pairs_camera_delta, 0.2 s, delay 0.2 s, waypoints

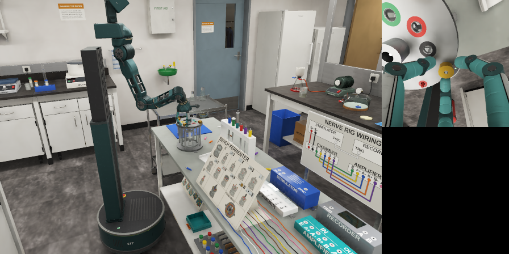R -41 -23 1809, 2 92 38, -47 35 -81, 35, tips 0 -26 152, 22 13 152, -22 13 152. Base. Camera 875, -2 -92 -38

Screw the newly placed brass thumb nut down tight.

position x=+0 y=+0 z=+0 rotation rx=+0.3 ry=+0.0 rz=+0.3 grip=-9 thumb thumb_x=+0 thumb_y=+5 thumb_z=+0 index index_x=-4 index_y=-2 index_z=+0 middle middle_x=+4 middle_y=-2 middle_z=+0 | base forward=+0 left=+0 turn_left=+0.0
